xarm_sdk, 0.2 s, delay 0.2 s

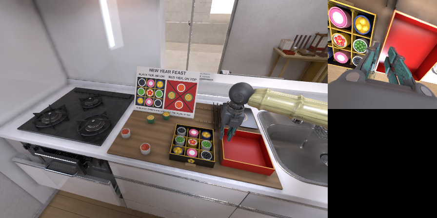R 652 -224 124, 0 1 -100, -12 -99 -1, 24. Base. Camera 136 9 655, 78 10 -61, 13 -99 0
arm.set_servo_cartesian([652.0, -223.5, 123.9, -179.6, 0.2, -6.6])
arm.set_gripper_position(185)
base.move(0.0, 0.0, 0.0)

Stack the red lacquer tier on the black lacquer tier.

arm.set_servo_cartesian([652.7, -224.2, 119.1, -179.8, 0.0, -6.6])
